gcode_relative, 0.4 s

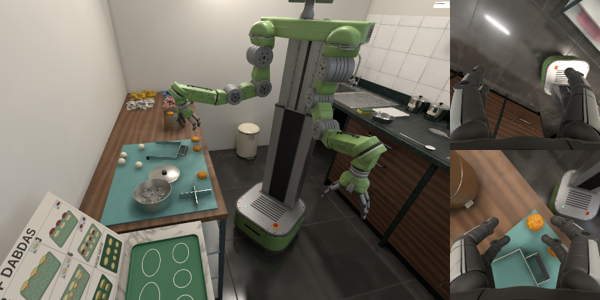R 383 -443 118, -35 -12 -93, -29 96 -1, 86, tips 18 -51 147, 18 50 147, -18 38 146, -18 -36 146. L 344 453 83, 0 0 -100, 0 -100 0, 126, tips 18 74 147, 18 -74 147, -18 -74 147, -18 74 147. Base. Camera 1124 503 708, -63 -56 -54, -68 74 3

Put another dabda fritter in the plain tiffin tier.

T1 G91 G1 X18.9 Y81.6 Z-18.1 A0.0 B-0.1 C-18.1 S85.5
T2 G91 G1 X-0.1 Y0.4 Z-0.2
